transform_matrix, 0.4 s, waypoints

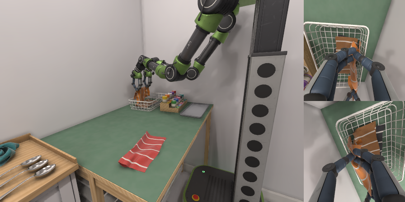R 706 -202 942, 10 1 -99, -98 17 -10, 0, tips 0 -8 145, 12 5 147, -12 4 147. L 690 -17 944, 7 0 -100, 100 2 7, 0, tips 0 6 146, 12 -5 147, -12 -6 148. Base. Camera -1 914 1127, 49 -83 -25, -86 -50 -4
right matrix: -0.172 -0.980 0.105 0.706 -0.985 0.173 0.005 -0.202 -0.023 -0.102 -0.995 0.942; gripper: 0.000; thumb: 0.000 -0.008 0.145; index: 0.012 0.005 0.147; middle: -0.012 0.004 0.147
left matrix: -0.019 0.997 0.073 0.690 1.000 0.019 0.004 -0.017 0.002 0.073 -0.997 0.944; gripper: 0.000; thumb: 0.000 0.006 0.146; index: 0.012 -0.005 0.147; middle: -0.012 -0.006 0.148
base: 0.000 0.000 0.000

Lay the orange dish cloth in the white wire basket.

right matrix: -0.172 -0.979 0.106 0.717 -0.985 0.174 0.005 -0.202 -0.023 -0.103 -0.994 0.925; thumb: 0.000 0.011 0.136; index: 0.012 -0.009 0.140; middle: -0.012 -0.012 0.139
left matrix: -0.019 0.997 0.068 0.689 1.000 0.019 0.004 -0.018 0.003 0.068 -0.998 0.933; thumb: 0.000 -0.014 0.135; index: 0.012 0.009 0.140; middle: -0.012 0.010 0.140
